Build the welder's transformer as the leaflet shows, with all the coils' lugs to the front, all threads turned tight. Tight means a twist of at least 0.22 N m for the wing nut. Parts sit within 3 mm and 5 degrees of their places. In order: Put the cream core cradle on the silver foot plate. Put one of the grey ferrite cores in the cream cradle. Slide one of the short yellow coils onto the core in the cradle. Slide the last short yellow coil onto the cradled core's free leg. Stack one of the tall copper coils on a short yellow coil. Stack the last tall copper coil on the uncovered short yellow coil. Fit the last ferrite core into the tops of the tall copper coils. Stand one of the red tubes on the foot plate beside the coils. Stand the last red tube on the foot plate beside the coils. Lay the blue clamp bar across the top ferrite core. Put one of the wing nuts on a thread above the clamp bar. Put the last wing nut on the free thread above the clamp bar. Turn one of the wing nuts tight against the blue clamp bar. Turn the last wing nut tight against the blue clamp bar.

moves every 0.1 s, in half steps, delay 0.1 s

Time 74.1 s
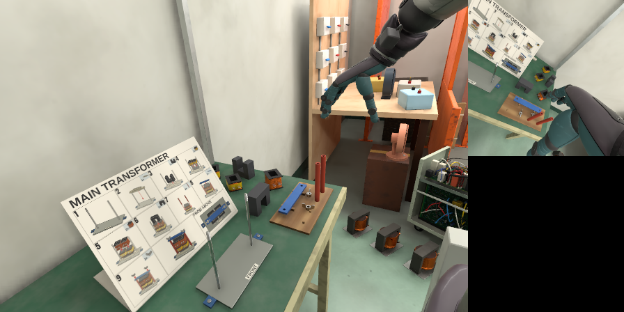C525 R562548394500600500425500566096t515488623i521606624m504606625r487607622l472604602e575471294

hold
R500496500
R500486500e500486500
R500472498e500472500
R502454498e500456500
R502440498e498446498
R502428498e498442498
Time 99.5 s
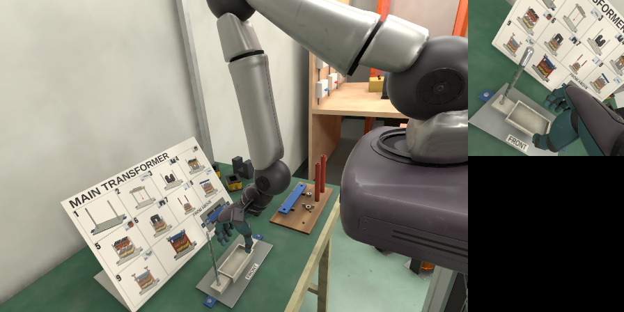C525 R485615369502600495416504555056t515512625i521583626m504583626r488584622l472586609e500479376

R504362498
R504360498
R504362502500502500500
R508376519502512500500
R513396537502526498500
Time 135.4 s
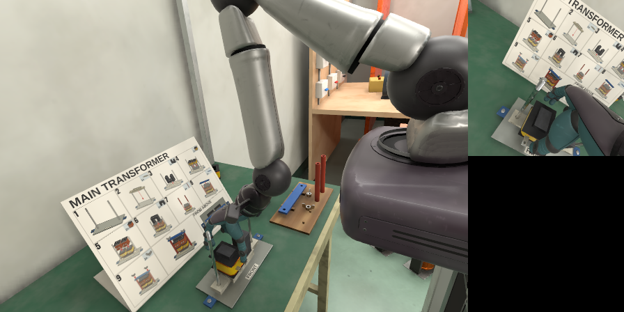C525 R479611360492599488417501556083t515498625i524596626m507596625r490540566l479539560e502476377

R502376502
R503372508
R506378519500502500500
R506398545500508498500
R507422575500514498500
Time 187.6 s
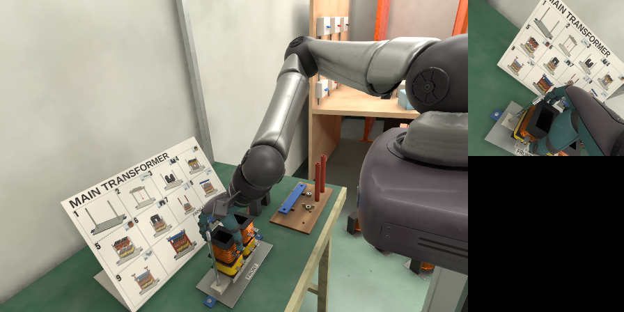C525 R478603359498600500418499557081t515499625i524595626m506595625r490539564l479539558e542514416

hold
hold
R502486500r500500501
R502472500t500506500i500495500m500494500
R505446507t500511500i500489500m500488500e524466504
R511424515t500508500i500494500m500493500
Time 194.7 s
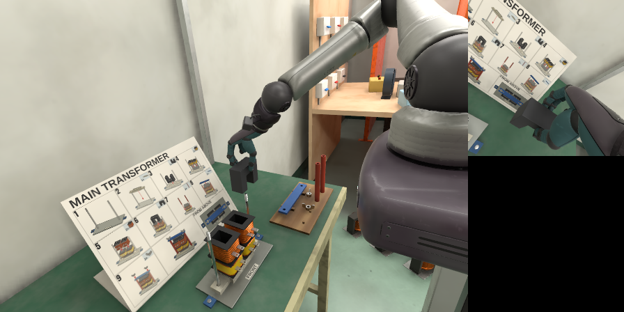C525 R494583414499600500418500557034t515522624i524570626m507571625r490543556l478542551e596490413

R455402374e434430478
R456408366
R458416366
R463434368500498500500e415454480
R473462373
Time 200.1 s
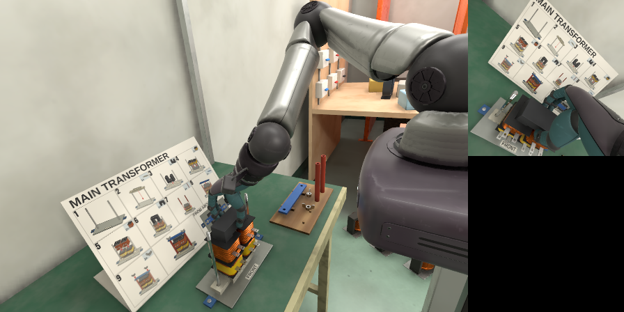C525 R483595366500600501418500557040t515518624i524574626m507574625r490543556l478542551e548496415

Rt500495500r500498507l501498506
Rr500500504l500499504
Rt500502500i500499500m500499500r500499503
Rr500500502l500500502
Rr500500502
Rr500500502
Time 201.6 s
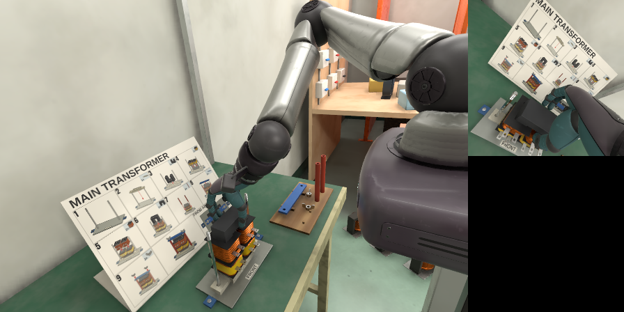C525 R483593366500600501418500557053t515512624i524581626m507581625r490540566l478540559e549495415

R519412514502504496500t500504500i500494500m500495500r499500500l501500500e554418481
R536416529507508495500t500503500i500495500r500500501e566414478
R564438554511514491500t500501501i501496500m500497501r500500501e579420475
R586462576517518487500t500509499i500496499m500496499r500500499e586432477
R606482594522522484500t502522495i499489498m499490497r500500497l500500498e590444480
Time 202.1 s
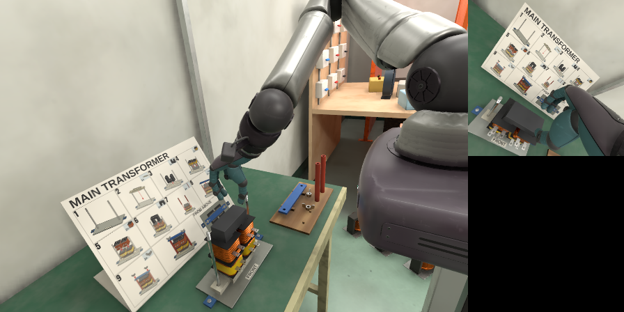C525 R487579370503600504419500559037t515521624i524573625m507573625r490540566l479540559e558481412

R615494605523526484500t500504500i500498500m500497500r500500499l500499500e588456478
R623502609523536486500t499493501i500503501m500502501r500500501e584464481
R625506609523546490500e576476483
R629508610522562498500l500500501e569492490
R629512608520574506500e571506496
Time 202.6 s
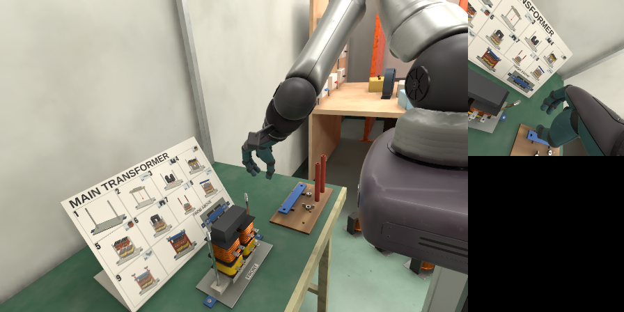C525 R509577390514598516432498574030t515525624i524570625m506571625r490540566l479539559e576472408

R631514608513576513500e591510492
R631518606504570518500e620508478
R633522604492554521500e659496448
R632526600484536525500e680488417
R624528591478518524500e672484399
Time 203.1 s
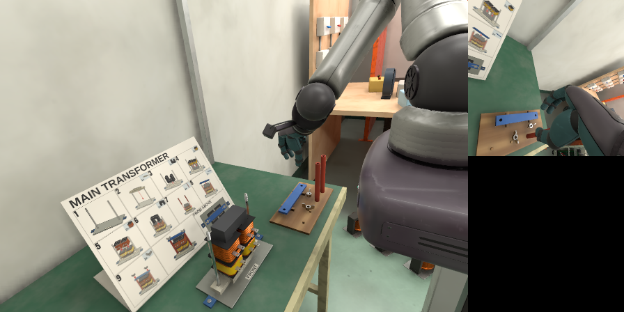C525 R534581410514598515472489595034t514522624i523571625m506571625r490540566l478539560e595473405

R611528580478508522500e641488402
R585524560482502517500e599496424
R559520541487500513500
R532514521
hold
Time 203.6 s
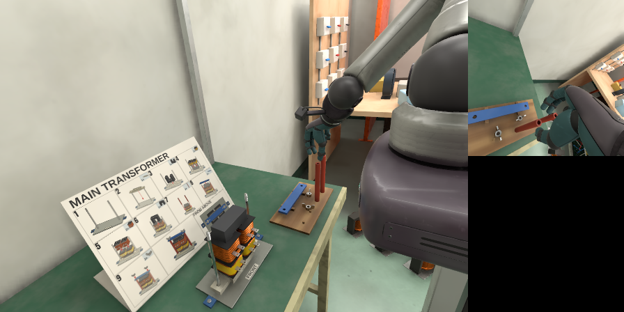C525 R553586424502600501481499598034t514522624i523571625m506571625r490540566l478539560e621471388

hold
hold
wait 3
R498500498
R496500498
hold
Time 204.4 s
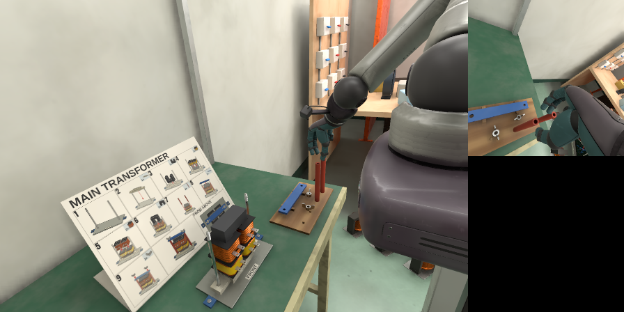C525 R555587426500600500481500598034t514522624i523571625m506571625r490540566l478539560e623471387

hold
hold
R498506500
R500516500
R500536498
R500552498t501504500i500495500m500495500
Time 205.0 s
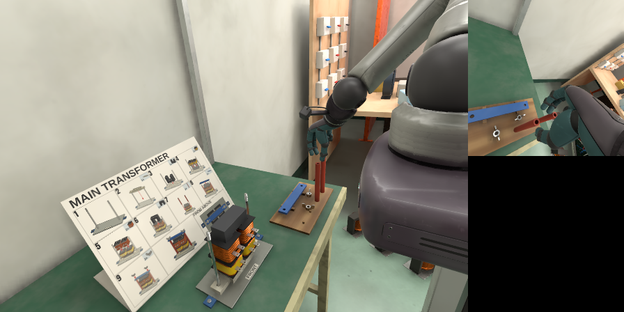C525 R555588426500600500481500598034t514522624i523571625m506571625r490540566l478539560e623473388

R500554498e515568535
R500546500t500504500i500495500e513558529
R500530498t500503500i500495500m500495500
Rt500503500i500495500m500495500
Rt500503500i500494500
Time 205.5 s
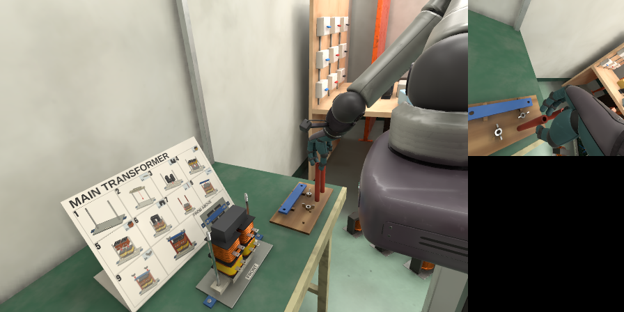C525 R555597426500600500481500598024t515527624i523566626m506566625r490540566l478539560e625483394

Rt500503500i500494500m500495500
Rt500503500i500494500m500495500
Rt500504500i500494500m500495500
Rt500498500i500494500m500495500
Ri500499499m500495500
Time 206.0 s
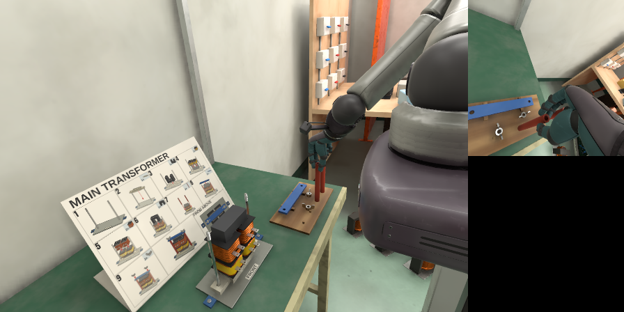C525 R555598425500600500481500598012t515531624i524557626m506558625r490540566l478539560e626484394

Rt500498500i500500499m500495500
Rt500501500i500499499m500497500
Rt500507499i499495499m500499499r500500499l501500499
Rt501509498r500500497l501500497
Rt500507498
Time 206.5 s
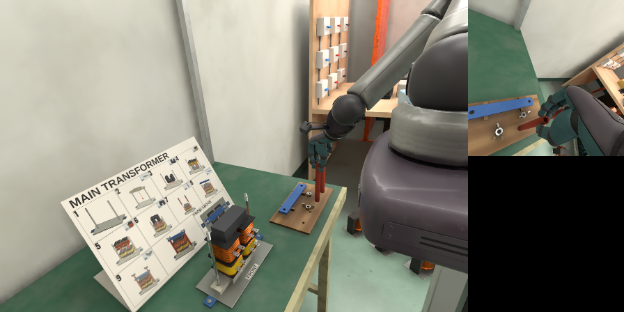C525 R555598425500600500481500598010t515528624i524554625m506553626r490540566l479539560e626484394

Rt501507499i499496499m500498499r500500497
Rt501507498i499495498m500497498r500500497l501500497
hold
R500496500r500500497
R500486500t502508498r500500497l500501498
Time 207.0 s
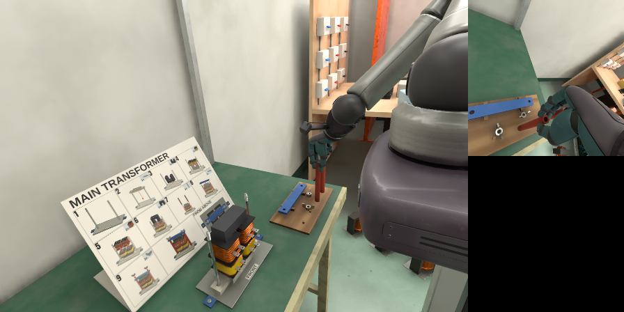C525 R555598425500600500481500598009t514530624i524554625m507554625r490540561l479539555e626484394

R500470500
R498444498e485436467
R496418496r500501499l500501499e476406448
R487396489e460380428
R474384480500496500500e443366415
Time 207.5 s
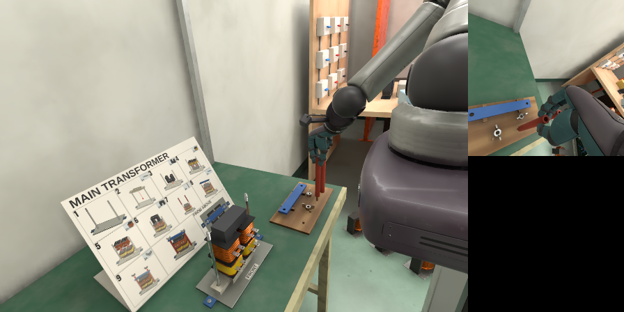C525 R555591426500600500481500598009t515530624i524554625m507554624r490540559l479540553e624476390

R449382461500494500500r499501499l500501499e424366411
R429386446500490500500
R408394430500488502500
R395402420500486502500i499494498r500501499e394398404
R383412413500486502500t502509498e396416408
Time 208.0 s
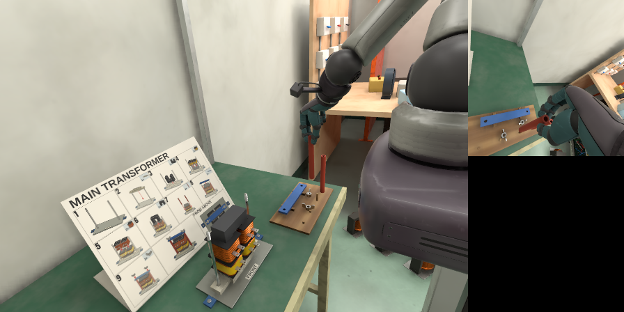C525 R545569419500600500477500597008t515530624i524554625m507554624r490541557l478541552e609451374

R378422409500486500500t502511498i498493498m499497499r500501499e405434417
R374434407500486500500t502511497r500501499l500500499
R370444404498484500500
R368458402498484500500i498492497r500501499
R368470400496482500500
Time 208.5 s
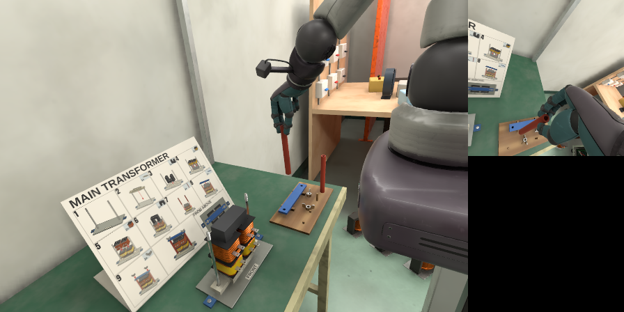C525 R522554403500600501468499595007t514532624i524554626m506554625r490542556l478542551e591438359

R376484407496484500500
R389496416496486500500
R413504434498488500500
R440508455
R466506473t502505499i498493497m500498499
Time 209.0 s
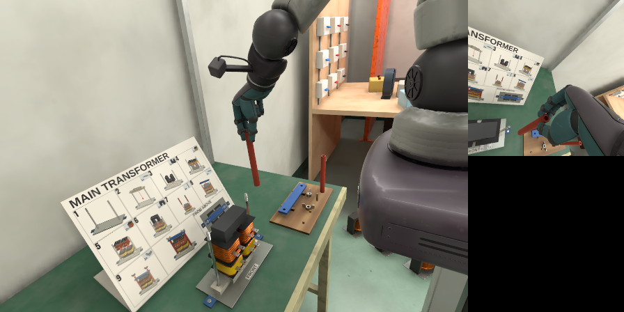C525 R498551386500600499459501591007t514532624i524554626m506554625r490543556l478542551e577438366

hold
hold
Rt503507499i499494498m500499500
hold
hold
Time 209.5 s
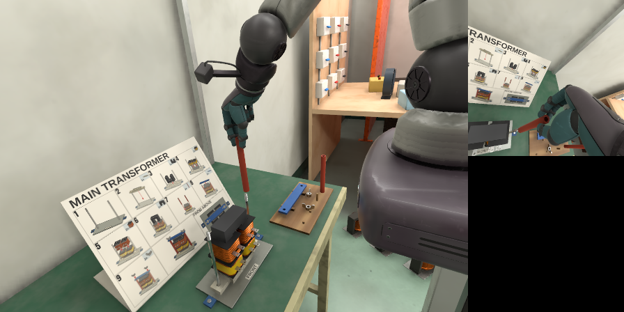C525 R494552383500600499457501590008t514530624i524553625m506553625r490543556l478542551e573440369

hold
hold
R504500500
R506500501
hold
R504498500
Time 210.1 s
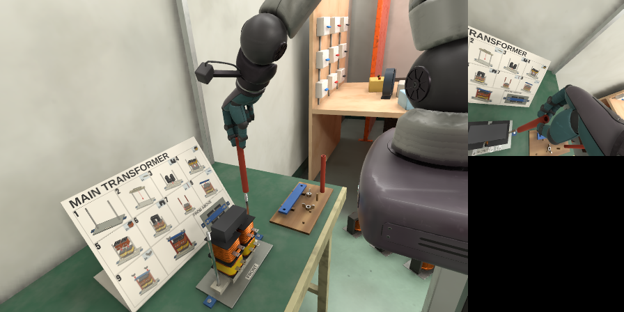C525 R494552383500600499457501590007t515531624i524553626m506554625r490543556l478542551e573440369

hold
hold
R502502498502500502500
R502504496504500504500
R502506496
R502508498504498502500
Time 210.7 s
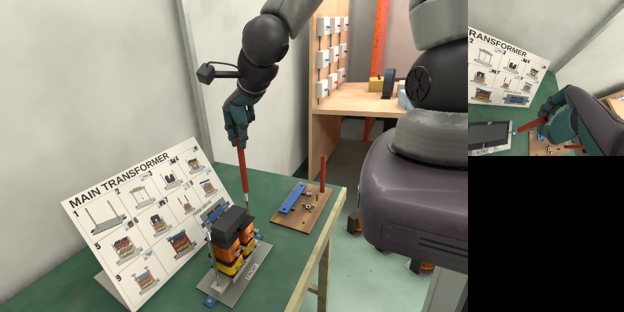C525 R494552383499600500457499590007t515531624i524553626m506554625r490543556l478542551e573439369

R502510500
R502514500
R502516500
R502516500
R502512498
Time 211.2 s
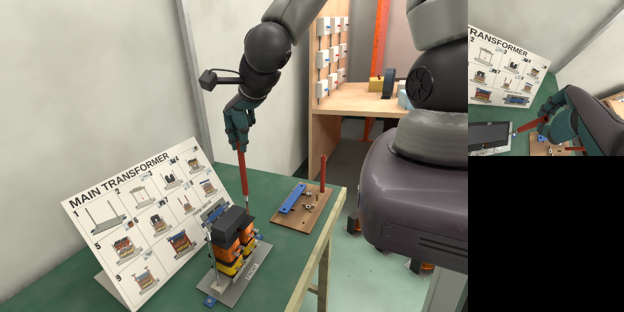C525 R494555383498600501456498590007t515531624i524553626m506554625r490543556l478542551e571440370

hold
hold
hold
hold
R502518500
R502540500
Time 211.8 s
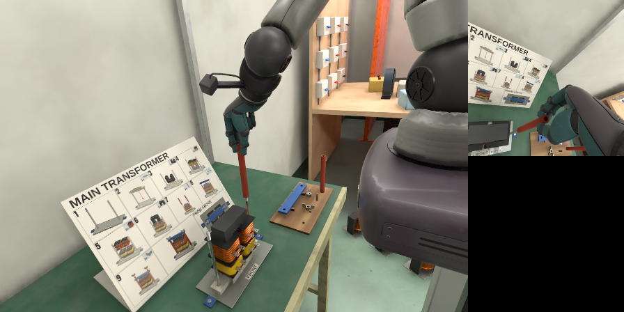C525 R494556382498600501456498590007t515531624i524553626m506554625r490543556l478542551e569441372

R502570500
R502590500e428566590
R502604500e419582599
R502608498e415594597
R502610498
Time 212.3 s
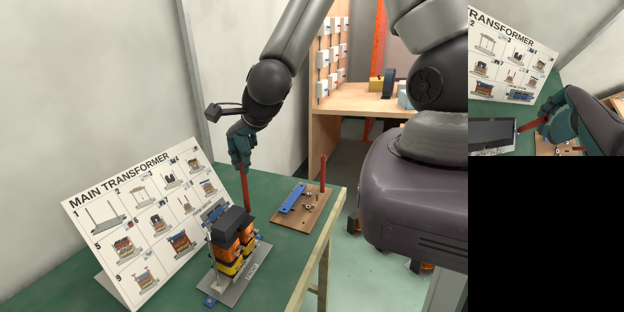C525 R494570383499600501456498590007t515531624i524553626m506554625r490543556l478542551e560449385

R502610498
R504604498
R504594498
R504572498e454576540
R502550498
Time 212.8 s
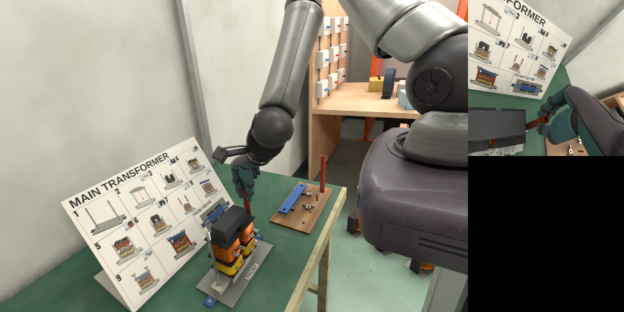C525 R494590383499600501456498590007t515531624i524553626m506554625r490543556l478542551e545468399

hold
hold
hold
hold
Rt502505498i498495498
Rt501502500i499498500m500499500
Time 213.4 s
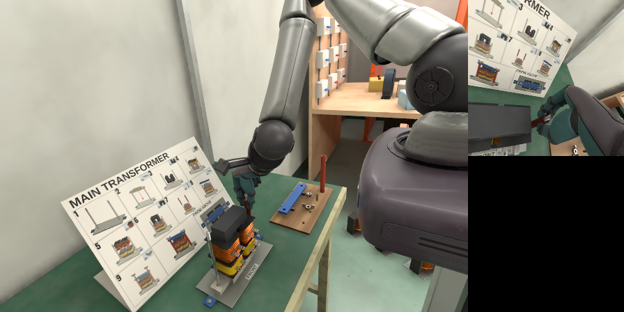C525 R494595383498600501456498590007t515531624i524553626m506554625r490543556l478542551e541475403

Rt500499500i500501500m500501500
Rt500497500i500503500m500504500
Rt500495500i500505500m500506500
Rt500489500i501516500m500517500r500498504l500499504
Rt500493500i500515500m500514500r500499504l500499503
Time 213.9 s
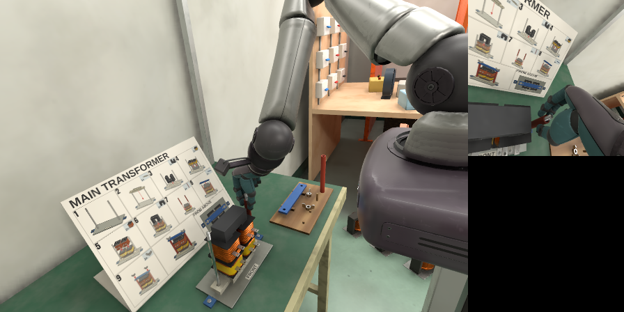C525 R494595383499600501456498590014t515528624i524556626m506557625r490543556l478542551e541475403

Rt500499500i500511499m500509500r500498507l501498506
Rl501499503
Rr500500504
Rr500500502l500500502
Rr500500502
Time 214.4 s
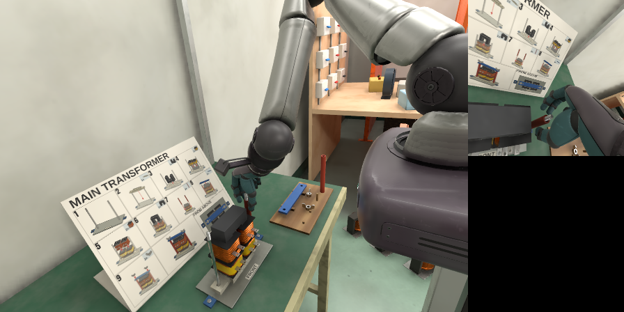C525 R494595383499600501456498590031t515524625i524570625m506570625r490541563l479539556e541475403

Rm501500500r500500502
Rr500500502l500500502
hold
Rl501500501
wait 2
R502488500
R502472500500502500500
R508450503
R515432509500506500500t500499500i500501500m500502500
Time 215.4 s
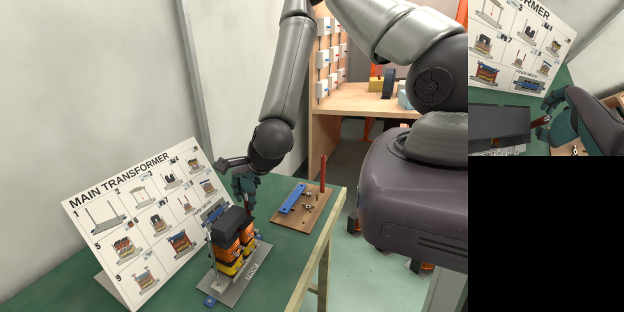C525 R494594383499600501456498590031t515524625i524570625m507570625r490541566l479539559e542474402

R536430525500514500500e573424466
R558438545500524500500e587428468
R588462570498534500500e596446478
R609482588498544500500e598460487
R626498599498550500500e597472494
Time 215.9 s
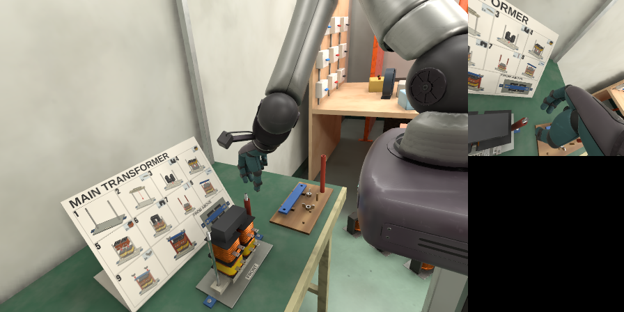C525 R501582388499600502466498594033t514523625i524571625m507572625r490541566l479539559e555461396

R631504606498554500500e593480494
R635508606500554500500e589484492
R635508606500554500500e585488489
R637508606500554498500e579492489
R635508608500554498500e573494488
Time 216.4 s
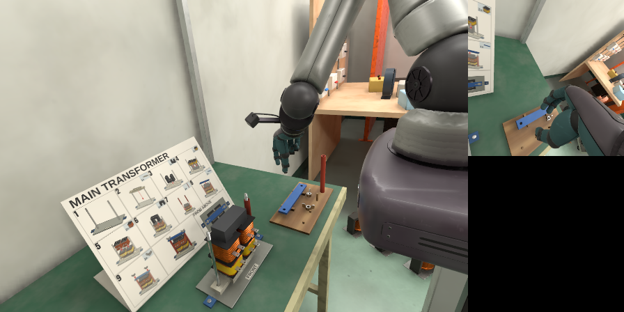C525 R526583408499600500499500600034t514523625i524571625m507572625r490541566l479539559e573456395

R635508608500556498500e567498490
R633510606500554500500e559502491
R626510599500550500500e551506496
R613512588500544500500e542512504
R587512566500534498500e531514509
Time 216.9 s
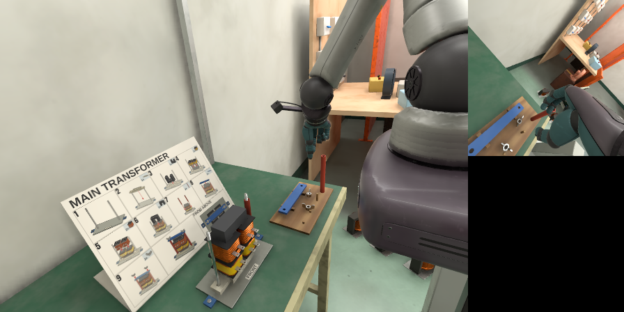C525 R551585428499600500535500594034t514523625i524571625m507572625r490541566l479539559e586456392

R560512545500524498500
R534508525500514498500
hold
hold
hold
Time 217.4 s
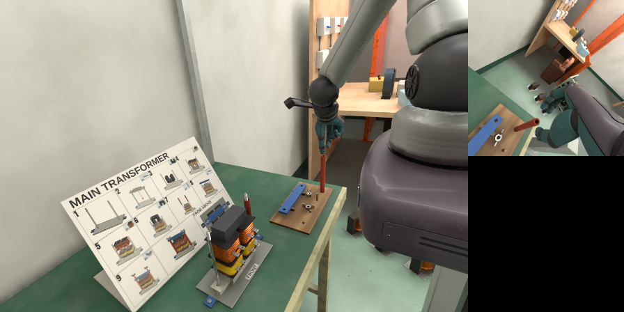C525 R563587438500600500549500587034t514523625i524571625m507572625r490541566l479539559e590458394

hold
hold
hold
R498500496
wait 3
R500498498
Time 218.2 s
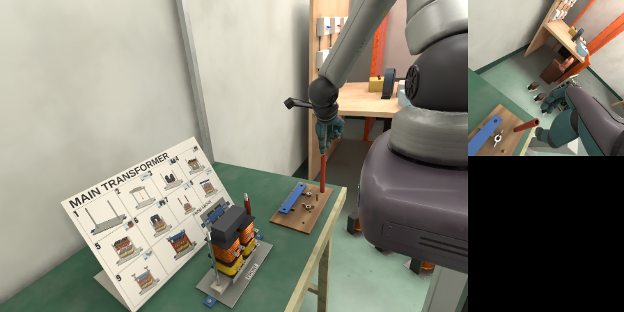C525 R563587438500600500550500587034t514523625i524571625m507572625r490541566l479539559e590458394

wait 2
R500506498
R500516498
R500536498
R500552500t501506500i500496500m500495500
R502554498
R502546498t500506500
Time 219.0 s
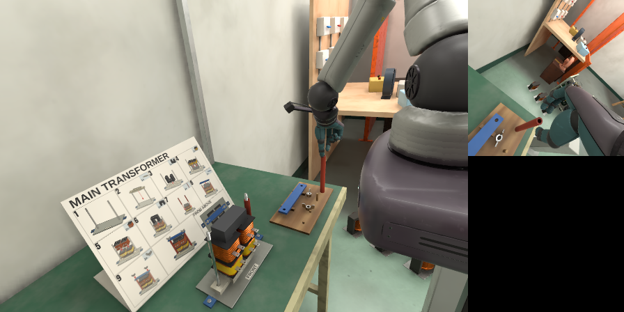C525 R563591438500600500550500587032t515524625i524571625m507571625r490541566l479539559e590462397

R500528498t500505500i500496500m500495500
Rt500504500m500495500
Rt500504500i500496500m500495500
Rt500505500i500496500m500495500
Rt500505500i500496500m500495500
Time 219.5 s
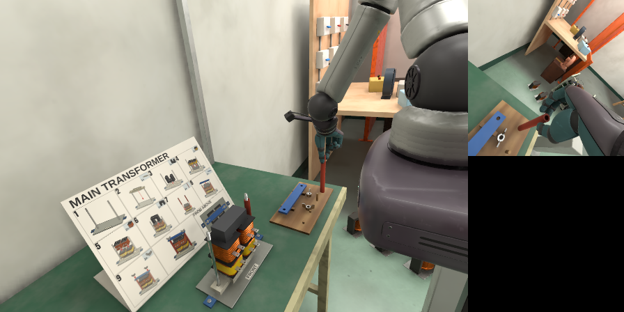C525 R563597438500600500550500587017t515532625i524565625m507563625r490541566l479539559e590467402

Rt500505500i500496500m500495500
Rt500500499i499496501m499500500
Ri499496500
Rt500504499i499500500m500498499
Rt500509498i500499499m500495499r500500499l500500499
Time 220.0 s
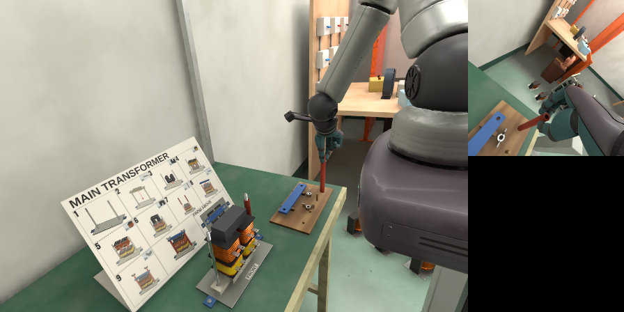C525 R563597438500600500550500587010t515534624i524559626m506560626r490541566l479539559e590467402

Rt500510498r500500497l500500497
Ri500497498m500495498
Rt500508498i499496499r500500497
Ri499496499r500500497l501501498
Rt500509497l501501498
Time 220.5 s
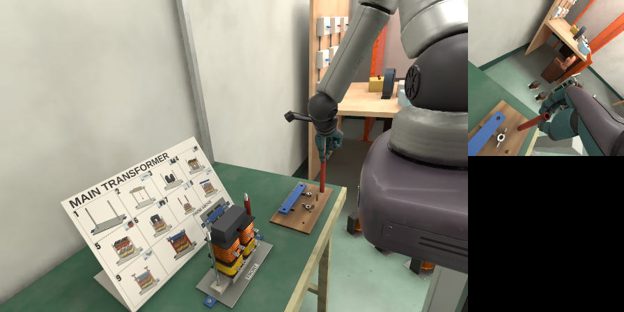C525 R563597438500600500550500587007t516537625i524560625m507559626r490541563l479539556e590467402

Rm499494498r500500497l501501498
R500498498r500500497l500500498
R500486498
R500470498t500508498m500495498r500501497l500500498e506476478
R500442498
R500416498
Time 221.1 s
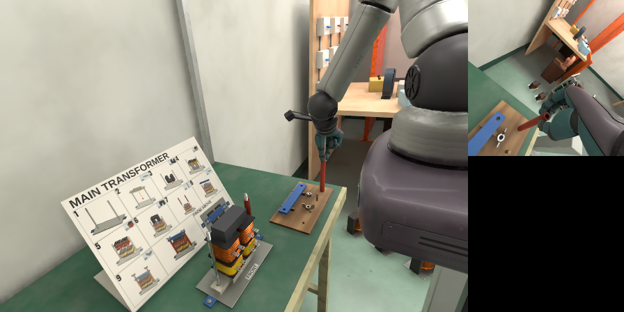C525 R563596438500600500550500587007t516537624i524559625m506558626r490541559l479540553e590466401

R495394492500498500500i499497499r499501499l500501499
R485384483500494500500e487406394
R465388465500486502500e482410390
R445398445500478502500e474418387
R420410423500470502500e466428389
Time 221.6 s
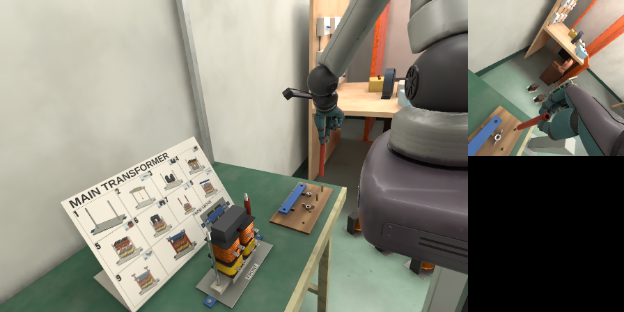C525 R561578436500600500548500588007t516537625i523559625m506558626r490542557l478541551e588450385

R402422405500462500500e460436388
R391430394502458500500t499509497m500494497r500501499e456444388
R385436388502454500500t499510497i500496499e456452384
R384442385500452500500t500512496i500496498m500493496
R384448383500452500500m500493497
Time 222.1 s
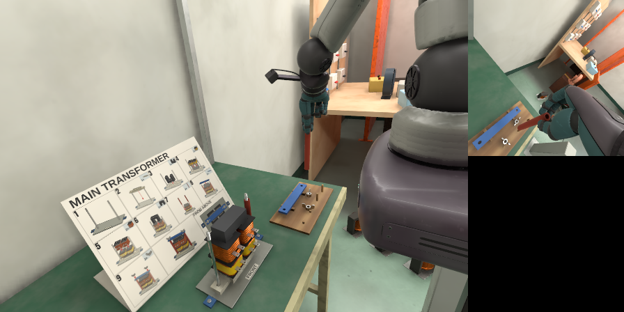C525 R543562420500600501526499597007t515537625i523559625m506558626r490543556l478541551e580438364

R382456381500450500500
R382462379500448500500t500511496
R380466377500446500500
R380468377500446502500
R380470377500446502500
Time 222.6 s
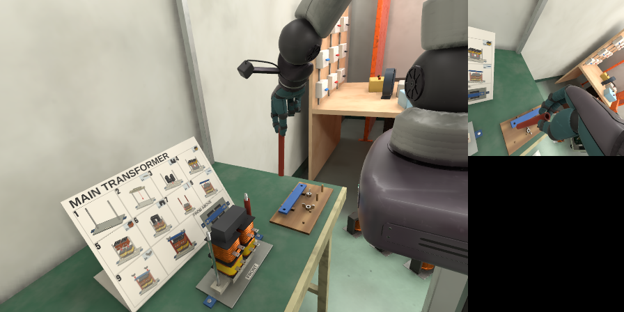C525 R520553397500600502493498600007t516537624i524559625m506558626r490543556l478541551e574433344

R380470379500446502500
R380476377500448500500e492504549
R380482377500448500500e475512602
R381492375500450500500
R384502377500452502500
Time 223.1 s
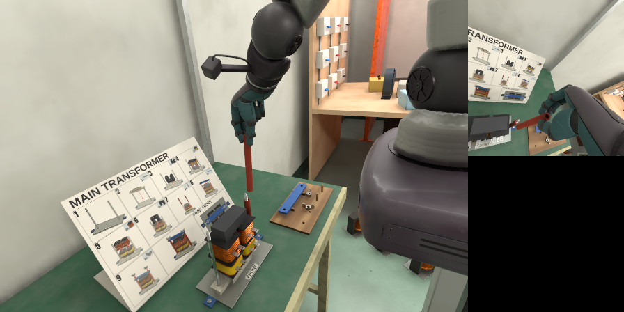C525 R497548374500600503459497591007t516537624i524559625m506558626r490543556l478541551e572433344

R392512382500456502500
R405518393500460502500
R427520417502470500500
R451518441500478500500
R475512468
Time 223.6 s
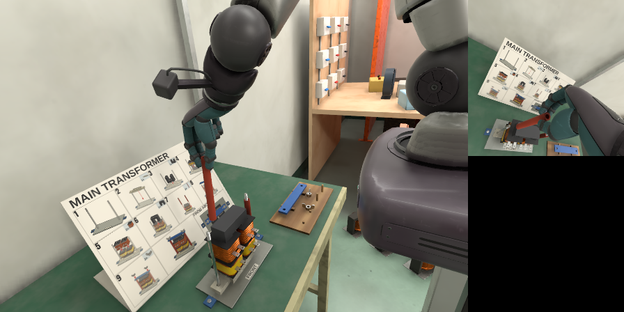C525 R476550353499600503435497576007t516537624i524559625m506558626r490543556l478541551e555440365

hold
R498500496500498502500
Rm499492496
hold
hold
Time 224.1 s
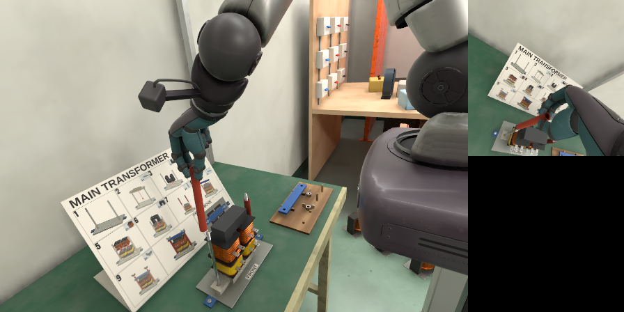C525 R473552349498600503431497572007t516537624i524559625m506558626r490543556l478541551e549442367

hold
hold
R506498501
R508498503
hold
hold
